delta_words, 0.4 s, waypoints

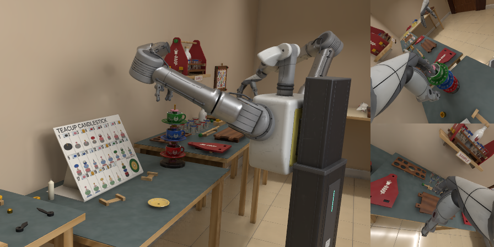R 365 238 2114, 0 100 0, -76 0 65, 104, tips 9 -10 133, 25 112 135, 7 113 135, -11 113 131. L -93 215 1765, 0 100 0, -60 0 -80, 51, tips 13 -17 134, 26 -84 136, 7 -85 136, -11 -44 71. Base. Camera 570, 1 19 98, 100 -5 0

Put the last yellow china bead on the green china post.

R down 1 L left 83 down 15 near 123 ccw 15 open 1t500499500i500499500m500499500r500500499
